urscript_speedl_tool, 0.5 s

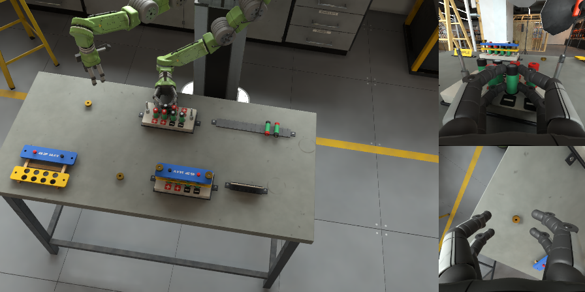R -435 1392 1215, 0 100 0, 50 0 -87, 68, tips 18 -42 146, 18 42 147, -18 42 147, -18 -42 147. L -136 1491 1132, 7 0 -100, -100 1 -7, 15, tips 18 16 146, 18 -16 146, -18 -15 146, -18 16 146. Base. Camera 1548, 5 84 53, 100 -6 0

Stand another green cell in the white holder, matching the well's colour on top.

speedl(in_tool([0.000, 0.000, 0.000, 0.00, 0.00, 0.00]), a=5) # right
rq_move(118) # right
set_thumb([0.000, 0.000, 0.000]) # right
set_index([0.000, 0.000, 0.000]) # right
set_middle([0.000, 0.000, 0.000]) # right
set_ring([0.000, 0.000, 0.000]) # right
speedl(in_tool([-0.001, -0.001, -0.001, 0.00, 0.00, 0.00]), a=5) # left
rq_move(210) # left
set_thumb([0.000, 0.033, 0.011]) # left
set_index([0.000, -0.043, 0.016]) # left
set_middle([0.000, -0.041, 0.017]) # left
set_ring([0.000, 0.045, 0.016]) # left
set_base([0.000, 0.000, 0.000])
